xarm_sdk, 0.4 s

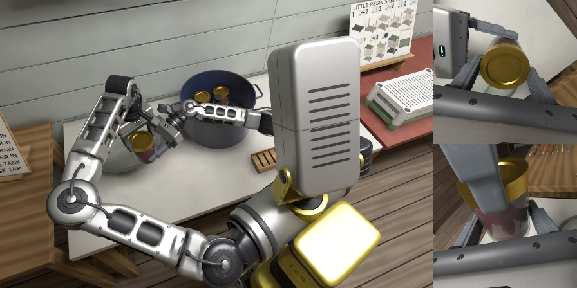R 481 202 229, -16 96 -24, 99 16 0, 71. L 481 201 292, 0 0 -100, -20 98 0, 74. Base. Camera -35 297 931, 47 -35 -81, -59 -81 2
right.set_servo_cartesian([480.6, 202.0, 229.5, 179.4, -76.2, 100.1])
right.set_gripper_position(551)
left.set_servo_cartesian([480.7, 201.3, 292.3, 180.0, -0.2, -168.6])
left.set_gripper_position(569)
base.move(0.0, 0.0, 0.0)

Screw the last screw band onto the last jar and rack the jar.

right.set_servo_cartesian([480.0, 201.4, 229.4, 179.3, -76.1, 100.6])
right.set_gripper_position(519)
left.set_servo_cartesian([479.7, 200.6, 293.5, 180.1, -0.3, -188.3])
left.set_gripper_position(499)
